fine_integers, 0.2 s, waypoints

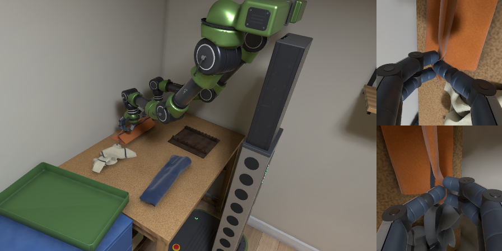R 646 -190 94, 48 0 -88, 88 1 48, 0, tips 0 -1 143, 12 13 145, -12 12 145. L 646 49 94, 47 0 -88, -88 0 -47, 0, tips 0 1 144, 12 -9 147, -12 -10 145. Base. Camera -218 998 939, 37 -77 -52, -86 -50 13
64554,-18990,9388,19382,19512,4934,0,0,-68,14314,1151,1272,14525,-1152,1166,14540,64596,4924,9413,-19442,19462,-4884,0,0,117,14370,1151,-898,14652,-1152,-1033,14514,0,0,0

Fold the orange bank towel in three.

65250,-19015,9105,19312,19418,5114,0,0,1676,13252,1152,-180,13941,-1152,-295,13938,65323,4970,9138,-19390,19389,-5037,0,0,-1756,13183,1151,1080,13723,-1152,399,13888,4,-15,2
